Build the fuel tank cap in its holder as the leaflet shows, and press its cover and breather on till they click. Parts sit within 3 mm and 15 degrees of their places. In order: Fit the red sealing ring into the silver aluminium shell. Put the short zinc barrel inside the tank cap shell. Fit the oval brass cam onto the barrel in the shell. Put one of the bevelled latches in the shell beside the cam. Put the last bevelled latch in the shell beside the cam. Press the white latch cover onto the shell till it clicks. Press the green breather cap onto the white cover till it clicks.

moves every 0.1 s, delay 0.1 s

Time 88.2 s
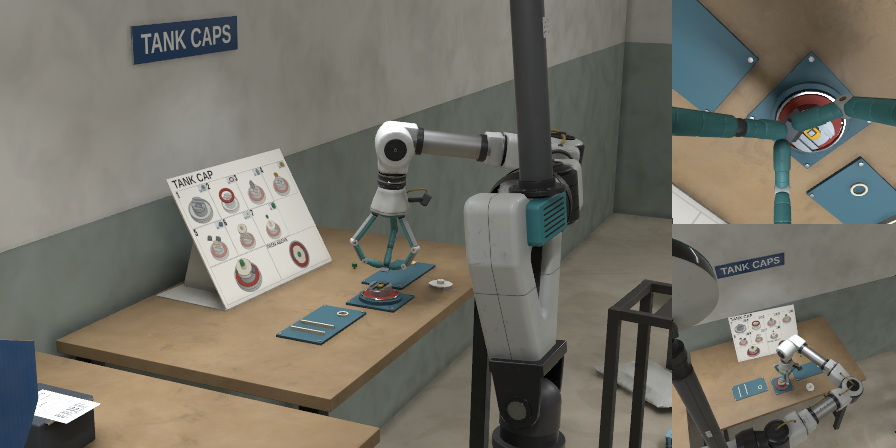C515 R527679788497600504468503405009t500496666i514506668m487506668e616615797

R491511476496513498500
R496509486
hold
hold
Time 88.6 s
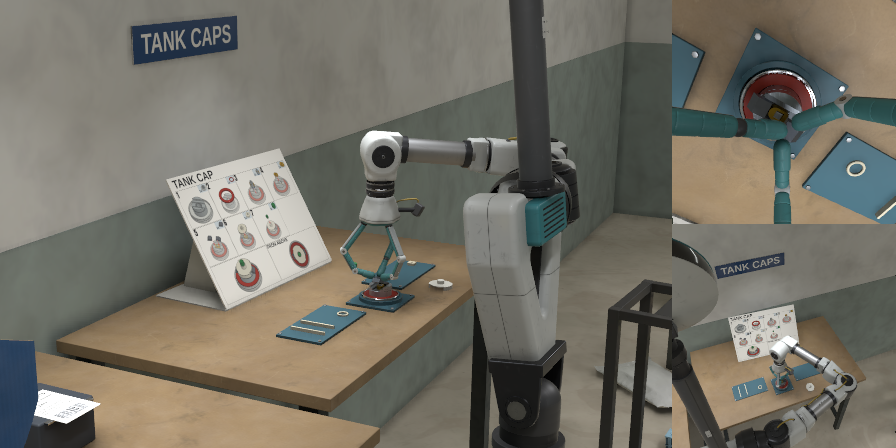C515 R525682781500600500454500411009t500496666i514506668m487506668e611616798

hold
R500499499
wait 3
R500499500
hold
hold
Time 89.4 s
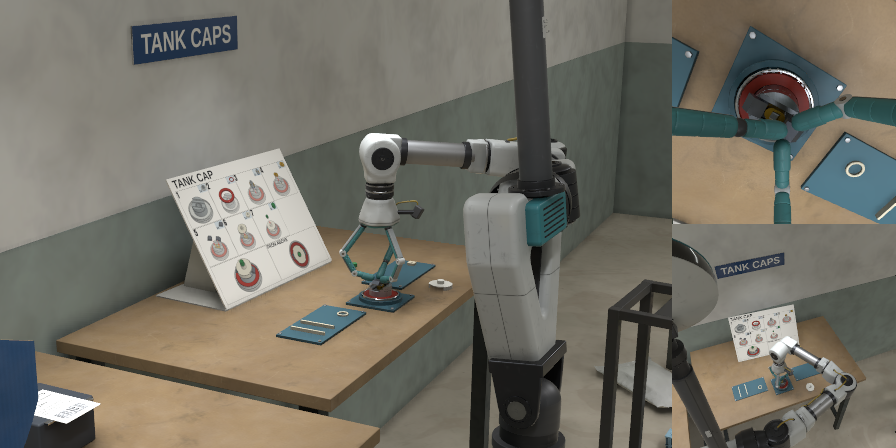C515 R524683781500600500454500411009t500496666i514506668m487506668e611617798

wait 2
R500500498500499500500
R500502497500497500500
R500503496500496500500
R499504496501496500500
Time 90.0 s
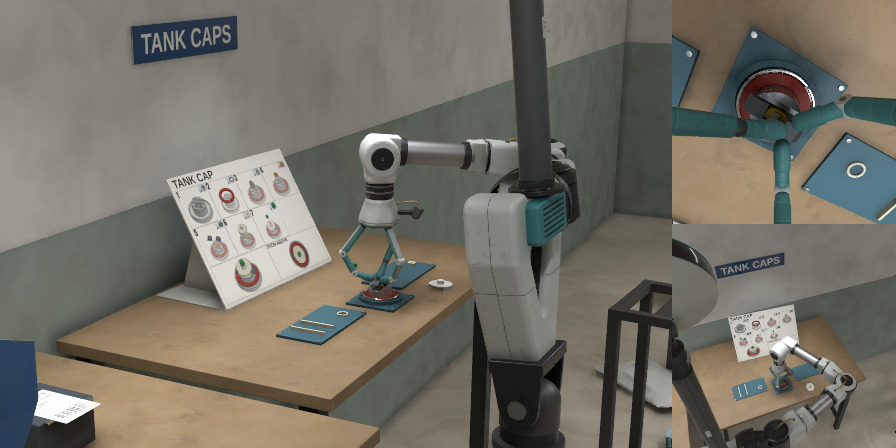C515 R524683781500600500455500410009t500496666i514506668m487506668e611617798

R500505497
R500505498
R501505500
R502502502
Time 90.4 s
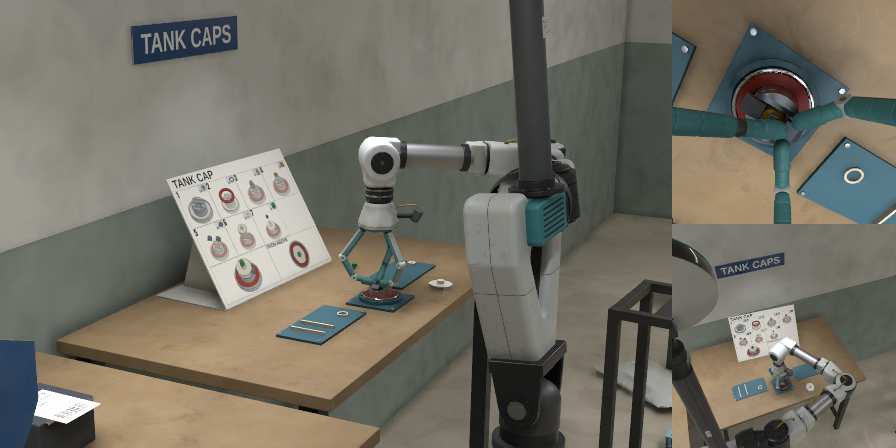C515 R524685781500600500458500409009t500496666i514506668m487506668e611617798

R503500503
R503499503
hold
hold
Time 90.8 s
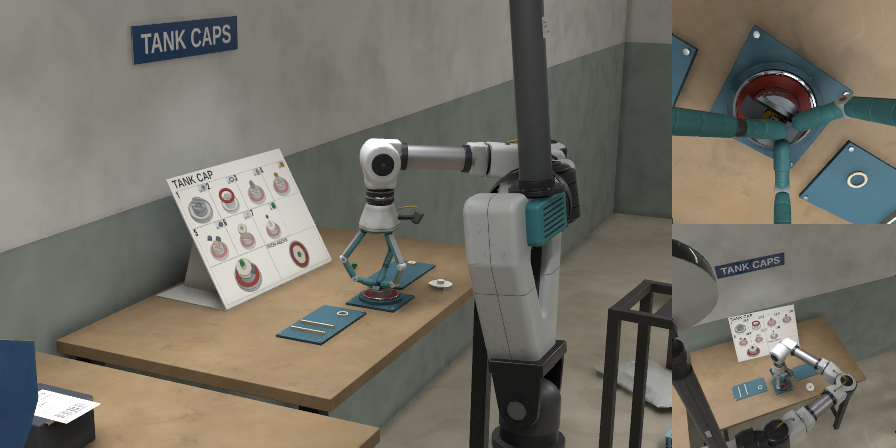C515 R525686782500600500458500409009t500496666i514507668m487506668e612617798

hold
hold
hold
hold
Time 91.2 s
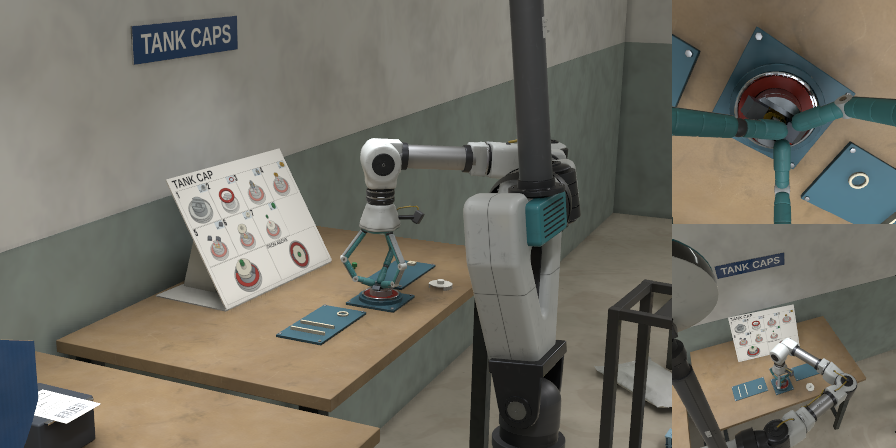C515 R525686782500600501458500409009t500496666i514507668m487506668e612617798

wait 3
R501498500t500499500i496499498
Rt500494501i498500499m502501499
Rt500488502i501502500m499503500
Rt500488501i502502500m497503500
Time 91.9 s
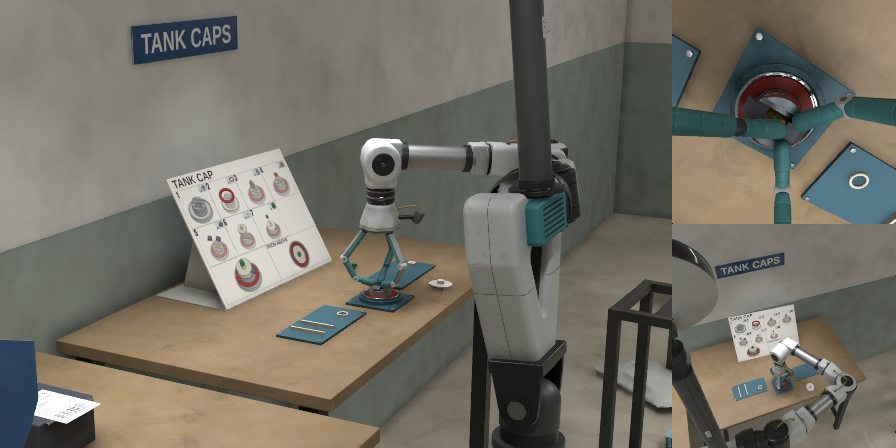C515 R525686782500600501458500409012t500492667i514507668m487506668e612617797

Ri502502500
hold
hold
hold
R501491499t500497500i502501500m498501500
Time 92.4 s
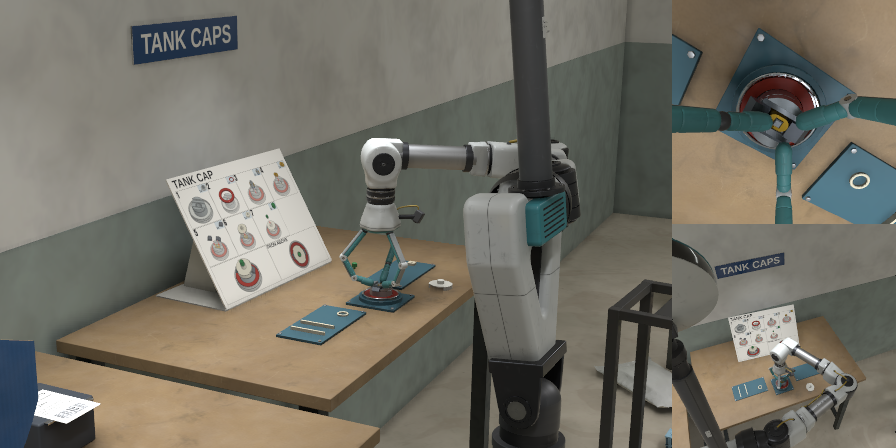C515 R525686782500600500458500409023t500482668i516509668m484509668e612617797

R502484499501499501500
R507480501503498503500i502501500
R514481504507495505500
R522486507511491507500
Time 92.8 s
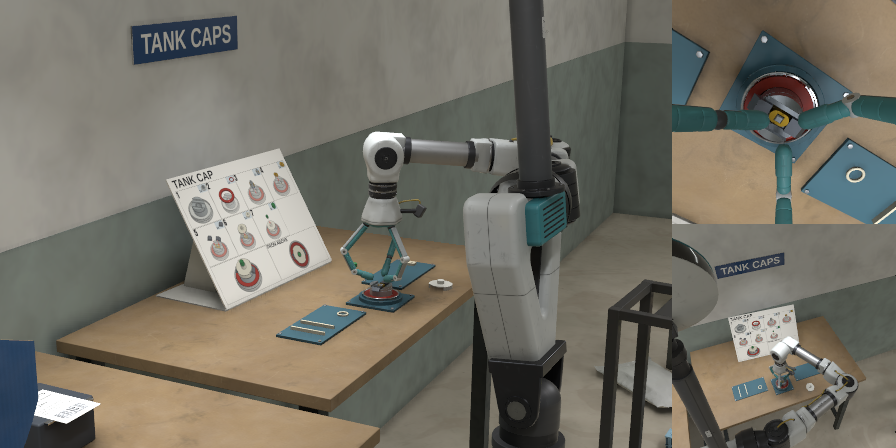C515 R527681783497600503460502408028t500479668i518510668m482510668e615616797

R527490509515486508500
R530493510518483508500
R533495511520481507500
R538496515518477502500
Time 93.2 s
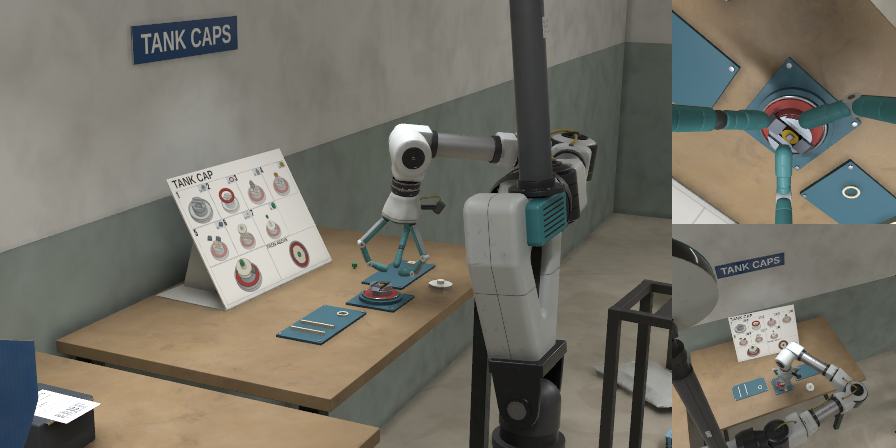C515 R535679788487597519474515405028t500479668i518510668m482510668e630613793

R544498519516473496500
R548499523512471490500
R550501525510470486500
R548503526508472486500
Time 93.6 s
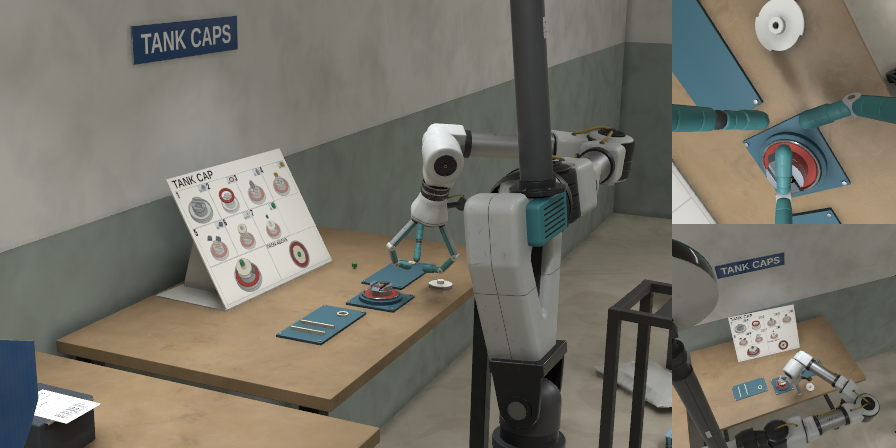C515 R549678796485594530505531405028t500479668i518510668m482510668e647610784

R544505525506474487500e537493472
R533509520504481491500e527497478
R521511515502488494500e517498486
R510509508
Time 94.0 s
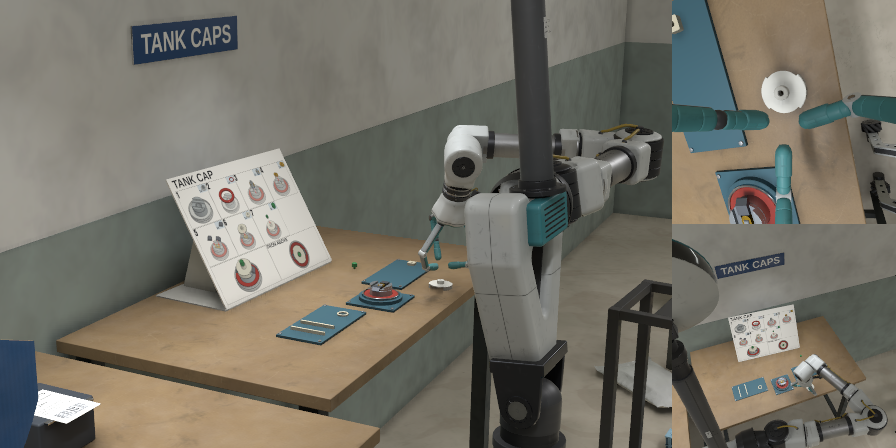C515 R561681803489594532531534411028t500479668i518510668m482510668e657608777

hold
R501501500
hold
hold
hold
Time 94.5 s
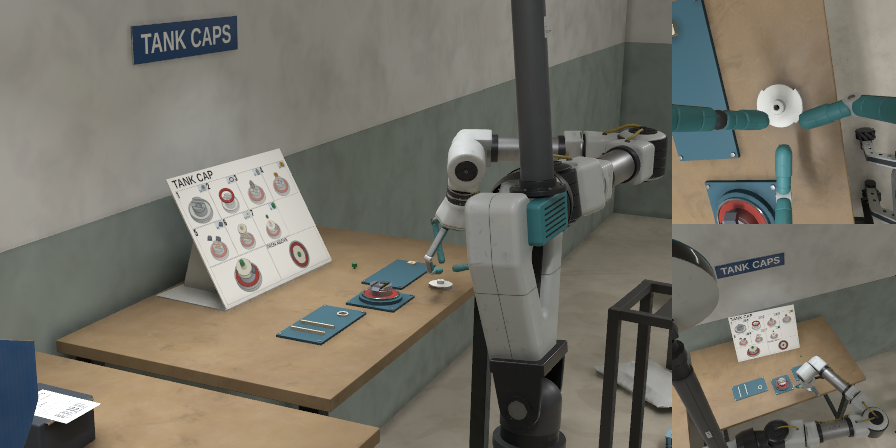C515 R562683804490594532533533412028t500479668i518510668m482510668e658608777

R499501501498500499500
R499504504494500498500
R498508507489500496500
R498510509484500495500
R497511510481500494500
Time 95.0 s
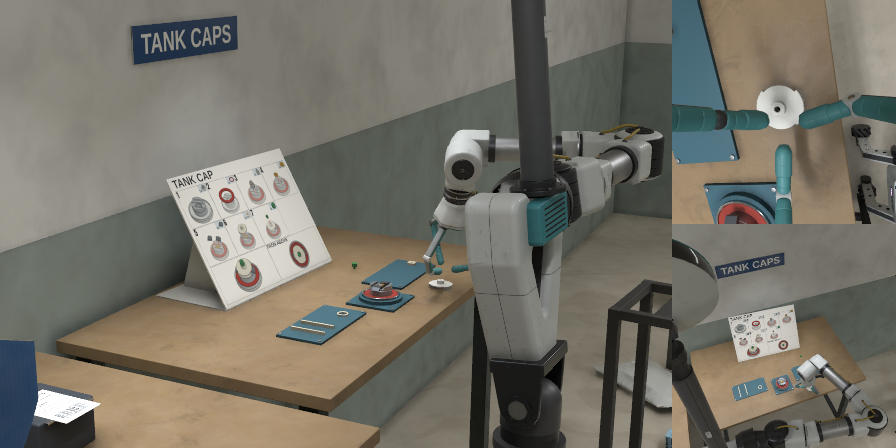C515 R561684806492597525533526409028t500479668i518510668m482510668e654609779

R497512510480500494500
R497513508484500495500
R498513505488500496500
R500513502
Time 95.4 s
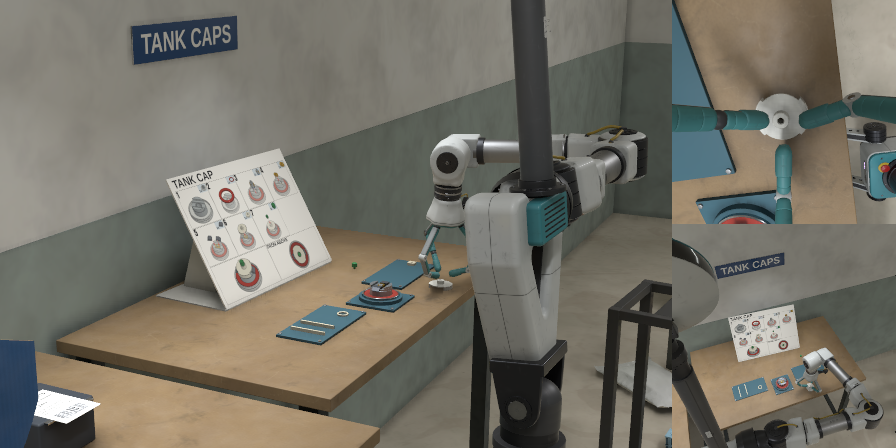C515 R561689808498600505534505406029t500479668i518510668m482510668e648610784

R500512500497500499500
R500508499
hold
hold
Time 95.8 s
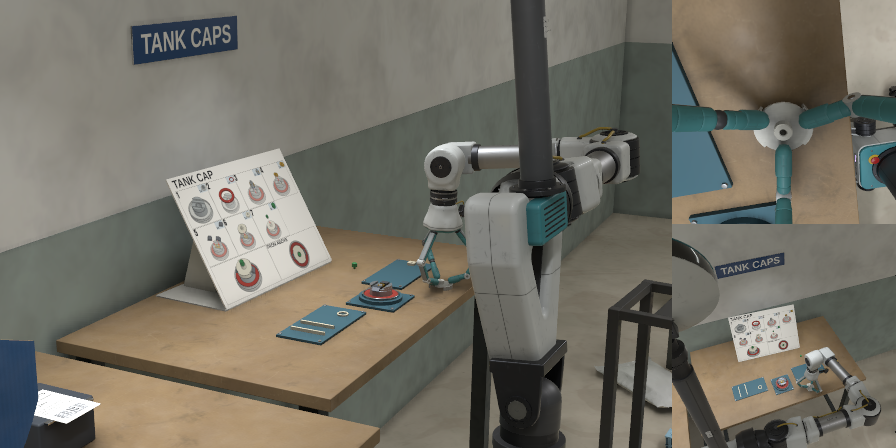C515 R561693808500600501534501406028t500479668i518510668m482510668e646611785

hold
Rt500503500i497498500m503499500
Rt500505500i495497500m505497500
hold
Rt500505501i495497500m505497500
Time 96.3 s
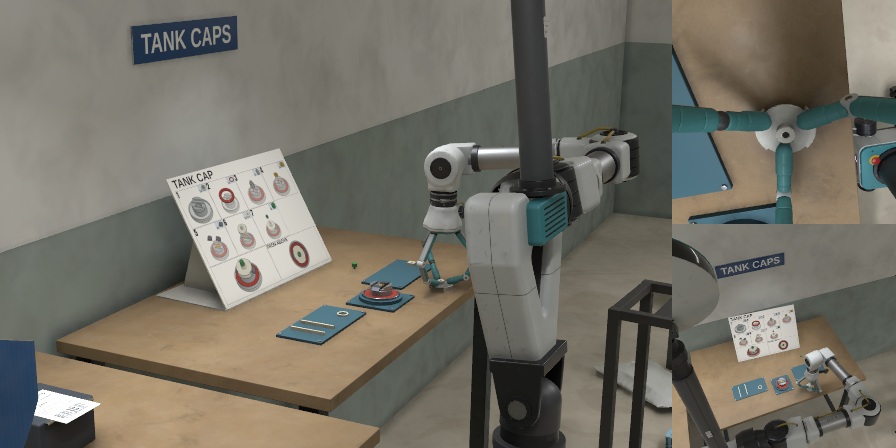C515 R561693808500600501534501406020t500484667i514508668m486508668e646611785

Rt500505501i495497500m505497500
Rt500505500i499500499m500500499
Rt500505500i500500499
Rt500501500i498500499m502500499
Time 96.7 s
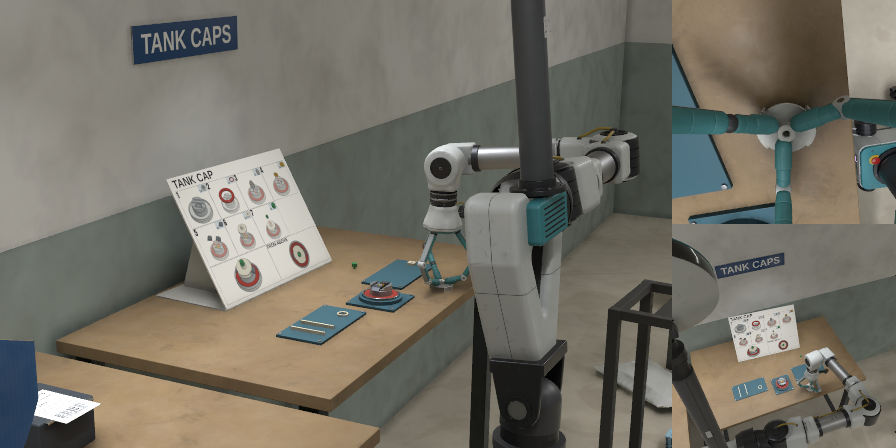C515 R561693808500600501534501406013t500489667i512507668m487507668e646611785

Rt500501499i495497498m506497498
Rt500503498i492495496m509495496
Ri493496496
hold
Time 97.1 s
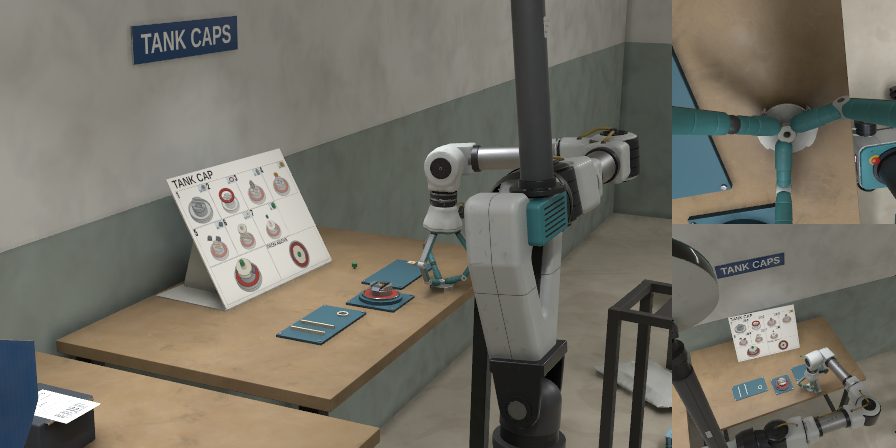C515 R561693808500600501534501406011t500490667i512506668m488506668e646611785

Rt500503498i493498497m507497497
hold
hold
R500490499
R500481498502500501500
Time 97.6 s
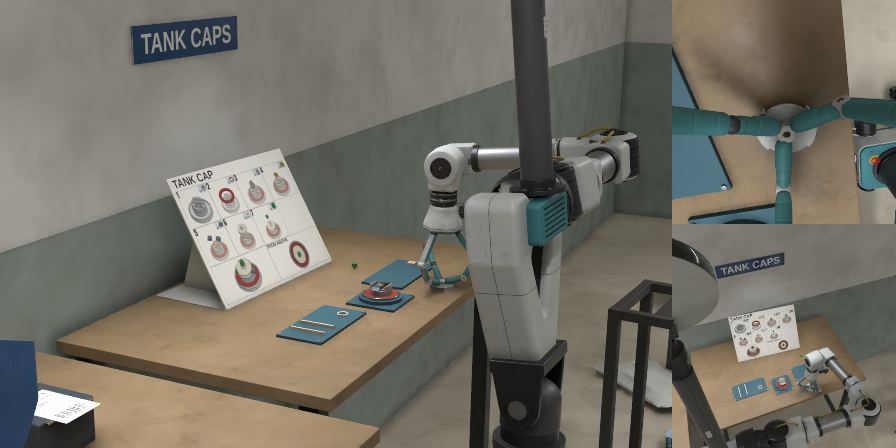C515 R561693808500600501534501406011t500491667i512506668m488506668e646611785

R497470494507499503500
R493465489513498505500
R486466483518497507500
R479470478521496508500
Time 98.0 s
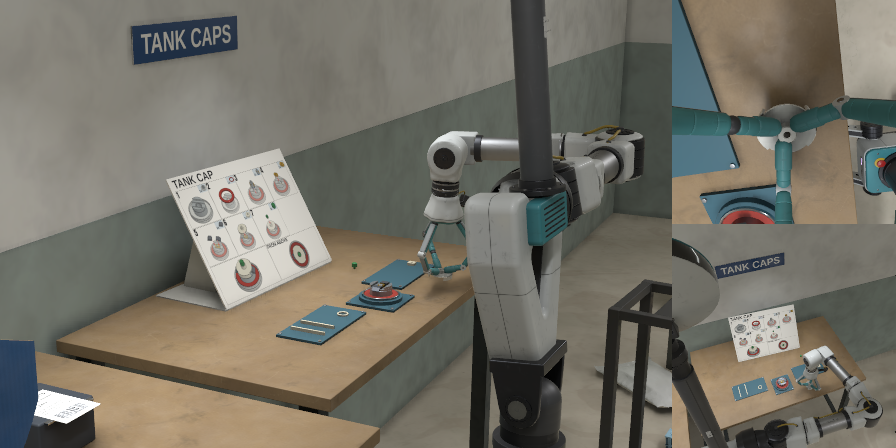C515 R559684806495599511536512407011t500491666i512506668m488506668e649609783

R468477472519495508500
R459483467514495508500
R451489464505494505500i492498496m508497496
R448494464496494501500
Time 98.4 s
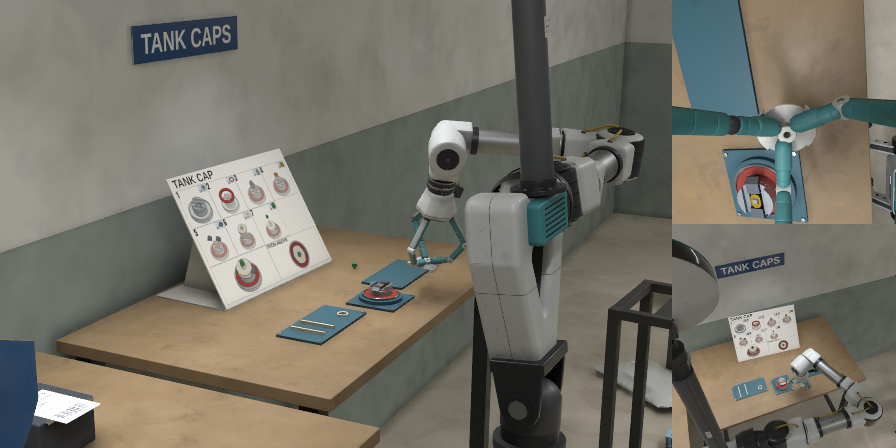C515 R547677798486595528539531413011t500491666i512506668m488507668e645610786

R451498469487494496500
R456500474482495492500
R463502478481496489500
R468504481483497489500e446509517
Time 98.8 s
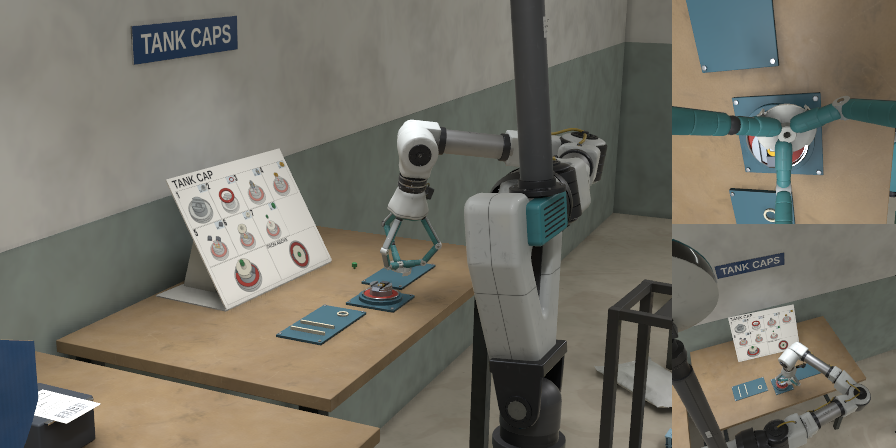C515 R533678789491599512545514412011t500491666i511506668m488507668e626614794

R476508485488497491500
R484510489493498495500
R492509493
R497505496499500499500
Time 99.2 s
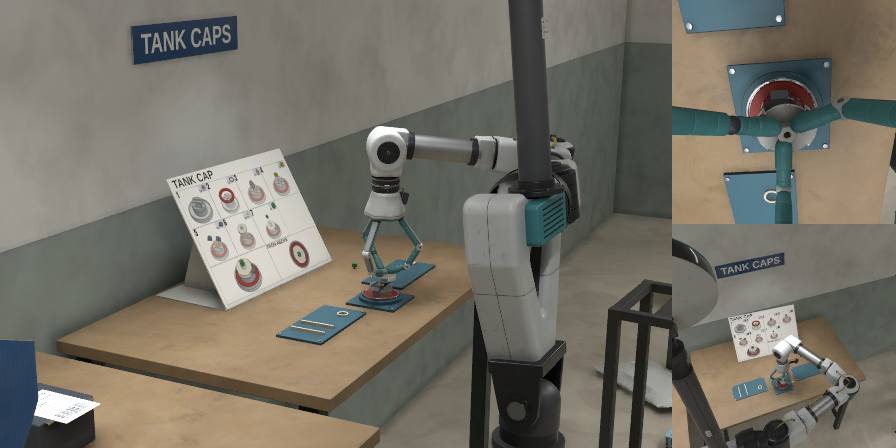C515 R527681784499600501548501412011t500491666i511506668m488507668e614616797

hold
hold
hold
hold
R500500499499500500500t500502500i492499497
